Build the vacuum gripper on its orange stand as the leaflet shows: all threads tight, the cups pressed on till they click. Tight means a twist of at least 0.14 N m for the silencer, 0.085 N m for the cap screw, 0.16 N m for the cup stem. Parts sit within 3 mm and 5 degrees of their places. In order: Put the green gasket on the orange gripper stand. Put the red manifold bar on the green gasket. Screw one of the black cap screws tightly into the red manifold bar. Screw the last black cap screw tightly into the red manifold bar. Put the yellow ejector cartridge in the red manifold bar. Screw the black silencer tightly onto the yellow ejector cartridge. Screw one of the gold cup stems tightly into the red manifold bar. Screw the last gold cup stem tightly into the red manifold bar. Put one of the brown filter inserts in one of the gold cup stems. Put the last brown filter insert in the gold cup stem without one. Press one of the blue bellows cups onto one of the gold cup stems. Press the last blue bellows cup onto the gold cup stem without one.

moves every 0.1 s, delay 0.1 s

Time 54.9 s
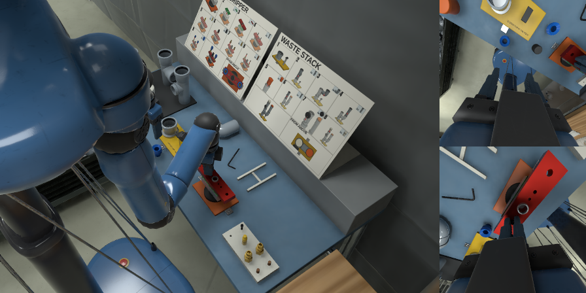C549 R491775454500600500468500405008e460714381 L443751477500600500581500441056e373714444

R501500500500559499500
R501500500500559499500
R501500500500559500500
R501500500500555500514
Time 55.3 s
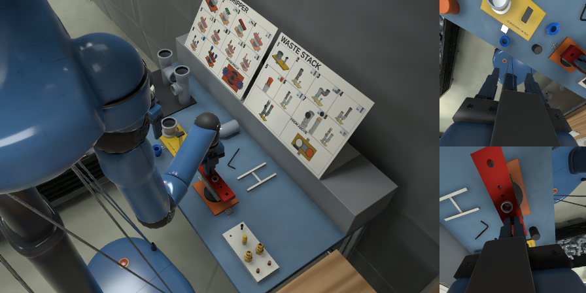C549 R491775454500600500403500476008e461714381 L443751478500600500581500441056e373714444

R501500500500534500508
hold
hold
R500500499500500500500
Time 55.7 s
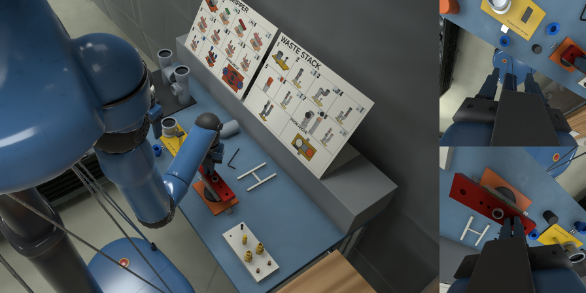C549 R492775454499600500402499518014e461714381 L443751477500600500581500441056e373714444

hold
hold
hold
hold
R500500500500475500500
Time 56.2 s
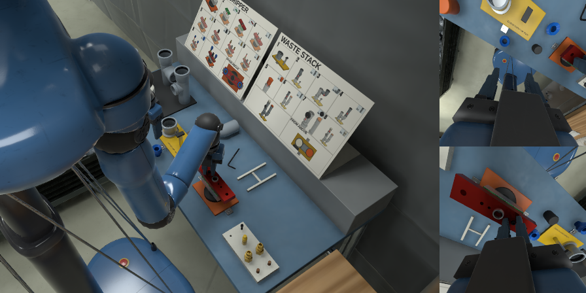C549 R492775454499600500402499518016e461714380 L443751477500600500581500441056e373714444

R500500500500450500500
R500499500500442500500
R500499500500441500500
R500500500500441500500
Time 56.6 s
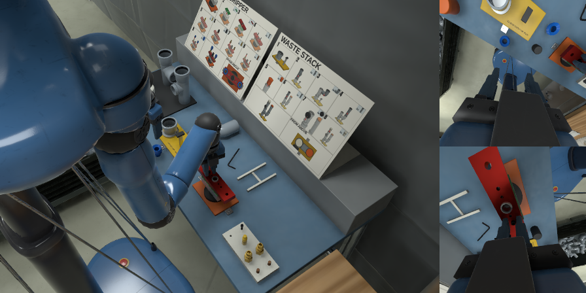C549 R492775454500600500420500440016e461714381 L443751477500600500581500441056e373714444

R500500500500442500500
R500500500500442500500
R500500500500441500500
R500500500500441500500
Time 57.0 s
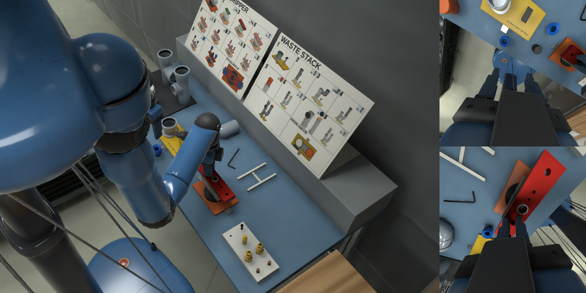C549 R492775454500600500485500401016e461714381 L443751477500600500581500441056e373714444

R500500500500441500500
R500499500500441500500
R500499500500441500500
R500500500500441500500
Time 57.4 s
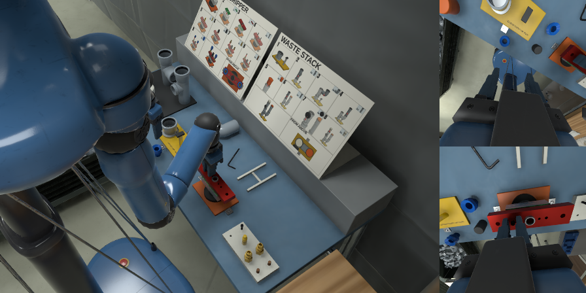C549 R492775454500600500568500427016e460714380 L443751477500600500581500441056e373714444

R500500500500441500500
R500500500500442500500
R500500500500442500500
R499500500500441500500
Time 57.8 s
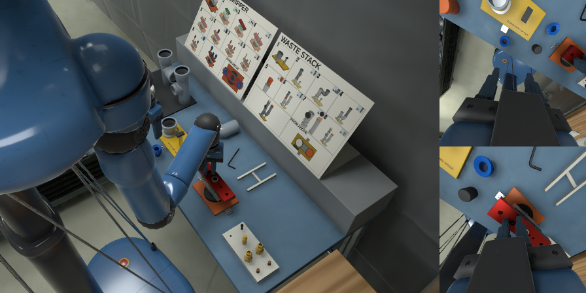C549 R492775454500600501598500518016e460714380 L443751477500600500581500441056e373714444

R499499500500441500500
R500499500500441500500
R500500500500441500500
R500500500500441500500
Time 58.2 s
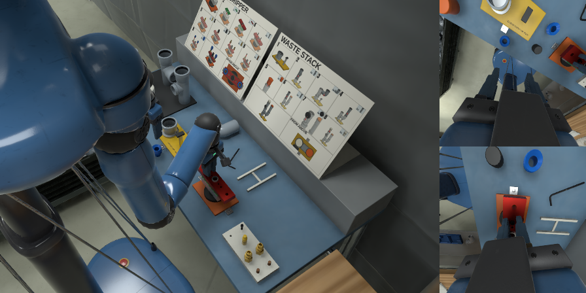C549 R492775454500600500556500583016e460714380 L443751477500600500581500441056e373714444

R500500500500441500500
R500500500500441500500
R500500500500441500491
R500499500500441500500
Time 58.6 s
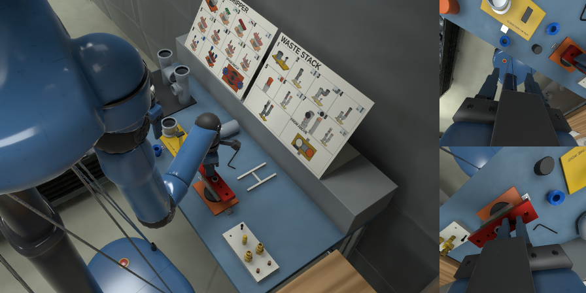C549 R492775454499600500460500592016e461714381 L443751477500600500581500441056e373714444

R500499499500445500484
R500500500501466500500
hold
R500500500500499500500
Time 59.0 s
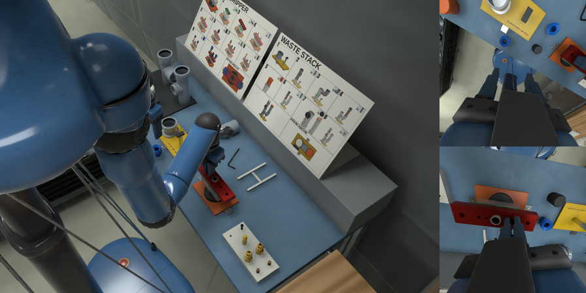C549 R492775454500600500419500559009e461714381 L443751478500600500581500441056e373714444

R500500500500504500500
R500500500500525500500
R500500500500548500500
R500500500500557500500
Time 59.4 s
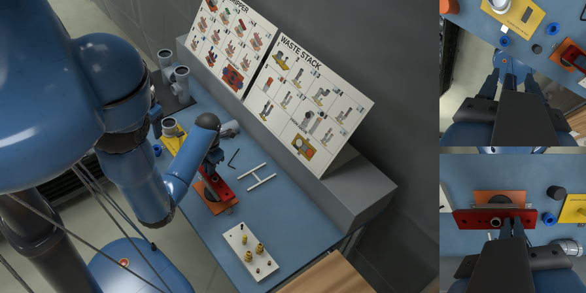C549 R492775454500600500438500578009e461714381 L443751477500600500581500441056e373714444

R500500500500558500500
R500500500500559500500
R500500500500559500500
R500500500500559500500
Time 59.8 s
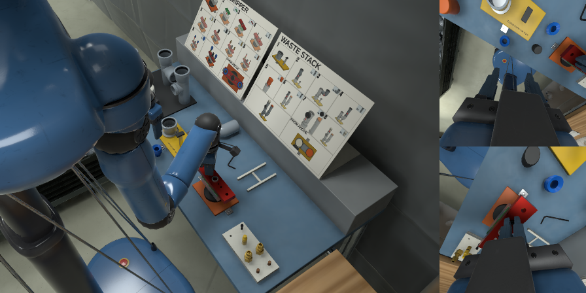C549 R492775454500600500532500595009e460714380 L443751477500600500581500441056e373714444

R500500501500559500500
R500500501500558500500
R500500501500558500500
R500500501500559500500
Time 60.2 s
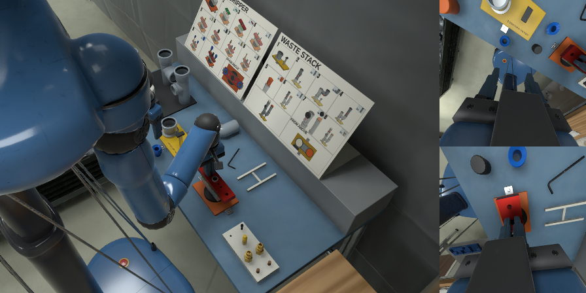C549 R492775454500600500594500534009e460714380 L443751477500600500581500441056e373714444

R500500501500559500500
R500500501500559500500
R501500501500559500500
R501500501500559500500
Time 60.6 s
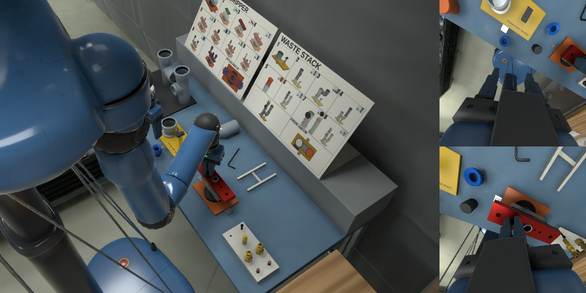C549 R491775454500600500590500457009e460714380 L443751477500600500581500441056e373714444

R501500501500559500500
R501500501500558499500
R501500501500558499500
R501500501501559500500
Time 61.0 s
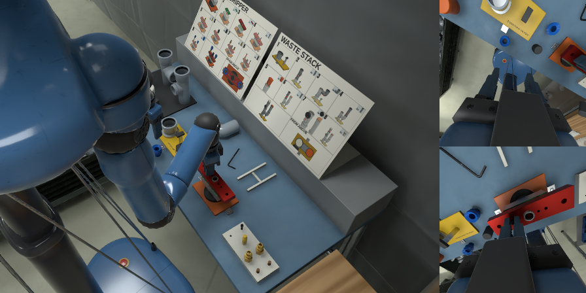C549 R491775454500600499513499401009e460714381 L443751477500600500581500441056e373714444

R501500501501559500500
R501500500500559499500
R501500500500559499500
R501500500500559500500
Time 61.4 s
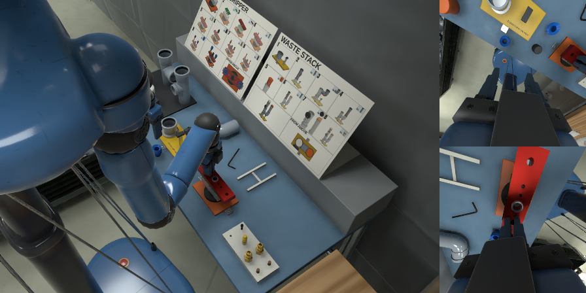C549 R491775454500600500439500421009e460714381 L443751477500600500581500441056e373714444

R501500500500559500500
R501500500500559500500
R501500500500554500514
R501500500500534499507
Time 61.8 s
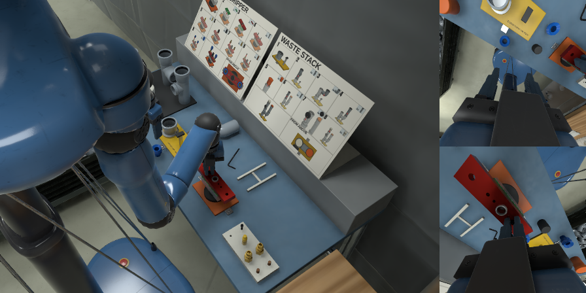C549 R492775454499600500400499498009e461714381 L443751477500600500581500441056e373714444

hold
hold
hold
hold
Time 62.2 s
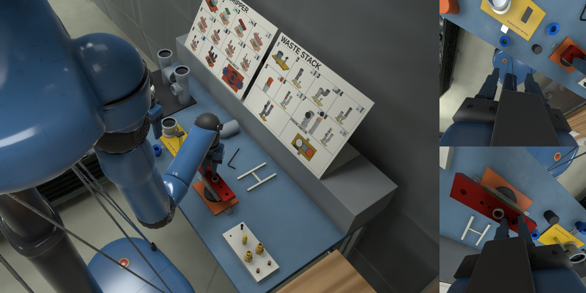C549 R492776454500600500402500518016e460714380 L443751478500600500581500441056e373714444

hold
hold
R499500500500476501500
R500500500500451501500
R500500500500443500500
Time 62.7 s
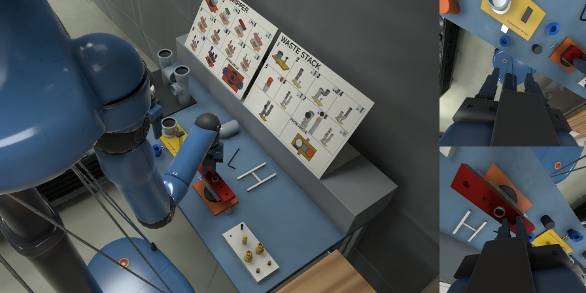C549 R492776454500600500400500492016e461714380 L443751477500600500581500441056e373714444

R500500500500442500500
R500500500500441500500
R500500500500442500500
R500500499500442500500
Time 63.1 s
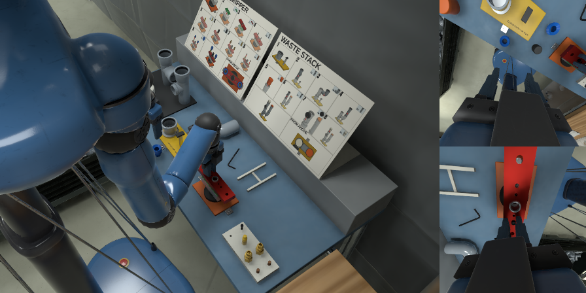C549 R492776454500600500443500418016e461714381 L443751477500600500581500441056e373714444

R500499499500442500500
R500499500500442500500
R500500500500442500500
R500500500500441500500
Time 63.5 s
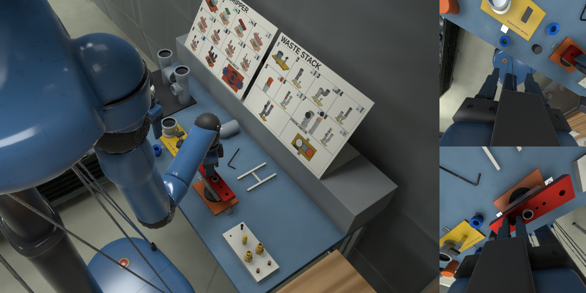C549 R492776454500600500528500404016e460714381 L443751477500600500581500441056e373714444

R500500500500441500500
R500500500500442500500
R500500500500442500500
R500500500500442500500
